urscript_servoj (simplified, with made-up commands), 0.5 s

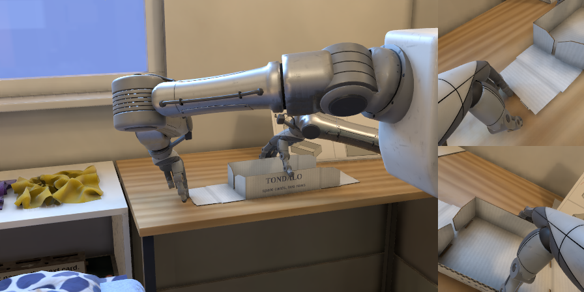R joints 49 7 -53 87 20 -80 72, 656 126 811, -9 25 -96, 100 4 -8, 104, tips 6 -35 117, 25 136 119, 6 134 120, -11 136 115. L joints 48 74 -65 94 94 -44 14, 621 410 783, -29 -22 -93, -93 29 22, 27, tips 14 -21 134, 16 -81 136, 7 -47 80, -11 -44 71. Torso joints 676. Base. Camera -709 713 1305, 92 -28 -27, -29 -96 -1
right: servoj([0.8509, 0.1258, -0.9168, 1.5247, 0.3441, -1.4003, 1.2539])
right: rq_move(0)
right: set_thumb([0.006, -0.035, 0.117])
right: set_index([0.025, 0.136, 0.119])
right: set_middle([0.006, 0.134, 0.120])
right: set_ring([-0.011, 0.136, 0.115])
left: servoj([0.8312, 1.2897, -1.1342, 1.6370, 1.6319, -0.7601, 0.2443])
left: rq_move(189)
left: set_thumb([0.014, -0.021, 0.134])
left: set_index([0.016, -0.081, 0.136])
left: set_middle([0.007, -0.047, 0.080])
left: set_ring([-0.011, -0.044, 0.071])
set_torso([0.676])
set_base([0.000, 0.000, 0.0000])

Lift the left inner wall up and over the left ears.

right: servoj([0.8381, 0.1292, -0.9265, 1.5238, 0.3237, -1.3772, 1.2566])
right: set_thumb([0.006, -0.028, 0.122])
right: set_index([0.025, 0.135, 0.119])
right: set_middle([0.007, 0.133, 0.121])
left: servoj([0.8381, 1.2863, -1.1396, 1.6643, 1.5993, -0.7591, 0.2918])
left: rq_move(188)
set_base([0.000, 0.000, 0.0003])
